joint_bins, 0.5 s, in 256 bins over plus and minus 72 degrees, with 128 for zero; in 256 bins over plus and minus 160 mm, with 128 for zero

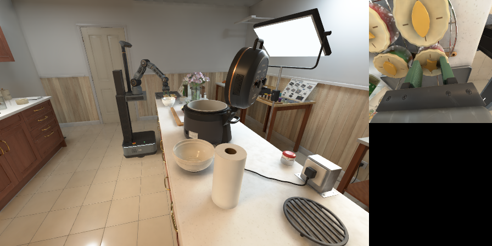R joints 35 31 102 0 47 55, 444 -264 85, 1 0 -100, -100 0 -1, 40. Torso joints 568. Base. Camera 204 -2320 545, 21 89 -40, 97 -24 -1

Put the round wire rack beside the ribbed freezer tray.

127 121 126 128 137 116 110 128 128 128 128
